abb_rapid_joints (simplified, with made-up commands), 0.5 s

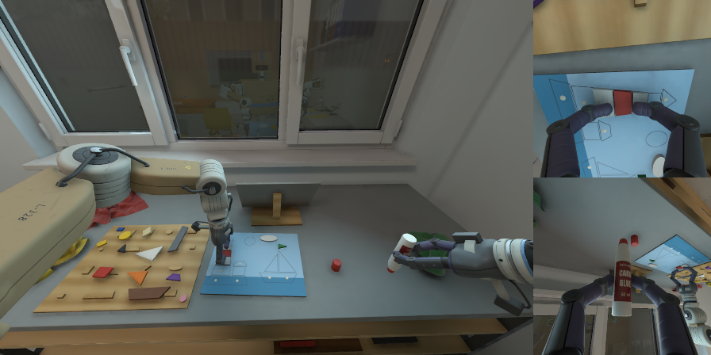R joints 113 65 -103 129 -47 -6 21, 440 -219 193, 50 48 -72, -68 73 1, 19, tips 0 -17 146, 0 18 146. L joints 99 25 -114 82 -69 8 -20, 448 249 13, 0 0 -100, 97 22 0, 25, tips 0 21 130, 0 -20 131. Torso joints 416. Base. Head 14 31. Camera 117 21 547, 82 21 -52, 25 -97 0
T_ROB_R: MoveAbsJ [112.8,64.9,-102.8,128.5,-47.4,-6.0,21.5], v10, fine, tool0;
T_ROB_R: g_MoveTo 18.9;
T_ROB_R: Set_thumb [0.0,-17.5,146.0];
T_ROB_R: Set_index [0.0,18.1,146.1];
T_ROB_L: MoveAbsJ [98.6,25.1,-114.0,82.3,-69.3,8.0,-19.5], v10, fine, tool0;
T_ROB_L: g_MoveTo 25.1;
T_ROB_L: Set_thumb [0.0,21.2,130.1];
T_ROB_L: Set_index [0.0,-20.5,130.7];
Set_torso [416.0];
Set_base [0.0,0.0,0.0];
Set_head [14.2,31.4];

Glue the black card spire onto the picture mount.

T_ROB_R: MoveAbsJ [113.2,64.9,-102.6,128.6,-47.7,-5.7,21.8], v10, fine, tool0;
T_ROB_R: g_MoveTo 3.5;
T_ROB_R: Set_thumb [0.0,3.7,136.8];
T_ROB_R: Set_index [0.0,-12.8,130.1];
T_ROB_L: MoveAbsJ [106.0,37.3,-115.9,90.5,-72.2,10.2,3.0], v200, fine, tool0;
T_ROB_L: Set_thumb [0.0,21.7,130.1];
T_ROB_L: Set_index [0.0,-20.6,130.6];
Set_torso [413.8];
